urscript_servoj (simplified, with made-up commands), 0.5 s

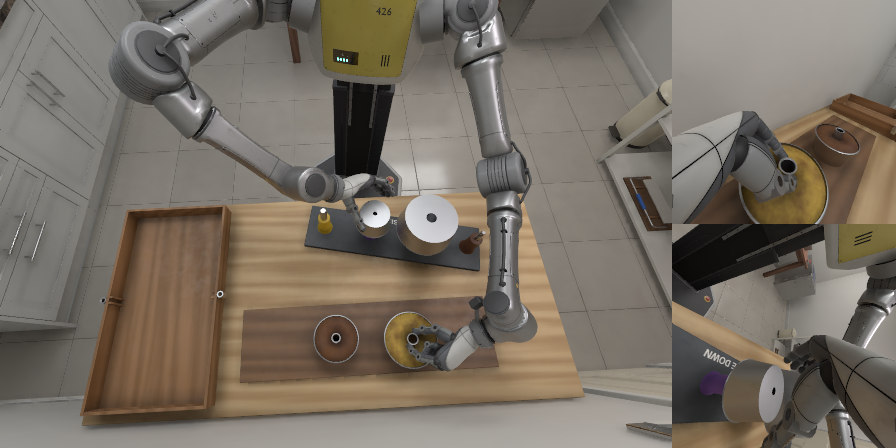R joints 101 40 -124 112 17 22 -2, 491 78 186, 30 58 -76, -90 44 -2, 104, tips 9 -9 133, 25 114 134, 6 112 135, -11 112 131. L joints 49 31 -17 53 85 -64 -2, 795 223 101, -20 -67 -71, -96 29 0, 11, tips 15 -31 134, 16 -70 135, 7 -47 74, -11 -44 65. Torso joints 812. Base. Camera 852 42 937, -38 -7 -92, -14 99 -1
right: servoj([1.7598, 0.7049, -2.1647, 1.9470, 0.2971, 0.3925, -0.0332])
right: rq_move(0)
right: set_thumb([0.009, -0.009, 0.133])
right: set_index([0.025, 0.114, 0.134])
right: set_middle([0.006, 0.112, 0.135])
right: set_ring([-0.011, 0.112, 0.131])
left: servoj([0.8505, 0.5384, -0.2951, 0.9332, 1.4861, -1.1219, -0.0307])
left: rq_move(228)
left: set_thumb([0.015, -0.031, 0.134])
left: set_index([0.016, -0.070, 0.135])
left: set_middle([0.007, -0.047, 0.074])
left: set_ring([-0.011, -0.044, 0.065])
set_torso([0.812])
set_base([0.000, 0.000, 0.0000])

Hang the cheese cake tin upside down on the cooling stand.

right: servoj([1.7781, 0.7218, -2.1675, 1.9649, 0.2938, 0.3970, -0.0236])
right: set_thumb([0.008, -0.022, 0.127])
right: set_index([0.025, 0.124, 0.128])
right: set_middle([0.006, 0.124, 0.129])
right: set_ring([-0.011, 0.123, 0.125])
left: servoj([0.8440, 0.5496, -0.2955, 0.9755, 1.4783, -1.1283, 0.0054])
left: rq_move(255)
left: set_thumb([0.017, -0.053, 0.127])
left: set_index([0.020, -0.048, 0.128])
left: set_middle([0.007, -0.048, 0.068])
left: set_ring([-0.011, -0.046, 0.060])
set_base([0.000, 0.000, -0.0005])
